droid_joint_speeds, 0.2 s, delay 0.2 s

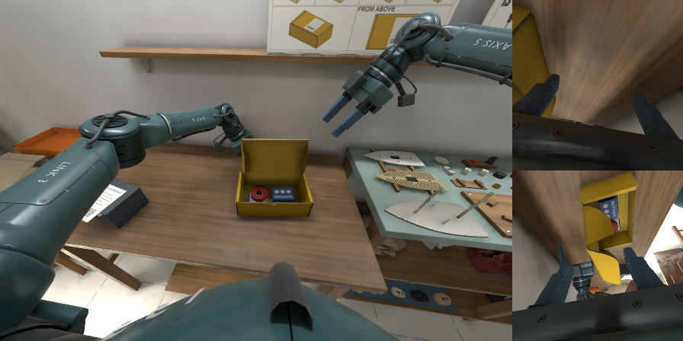R joints 112 34 -105 68 -43 80 -65, 548 -129 260, -7 53 -85, -99 -11 1, 70. L joints 88 19 -103 48 -55 63 -64, 630 84 54, 6 -50 -86, 99 12 0, 100. Torso joints 284. Base. Head 8 42. Camera 112 11 468, 74 10 -67, 14 -99 0

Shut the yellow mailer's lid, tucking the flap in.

[0.11, -1.07, -0.34, -0.74, -0.09, 0.38, 0.21, 0.37, 0.01, 0.01, 0.00, 0.03, 0.00, -0.01, 0.02, 0.09, -0.001, 0.000, 0.000, 0.00, 0.00, 0.00]
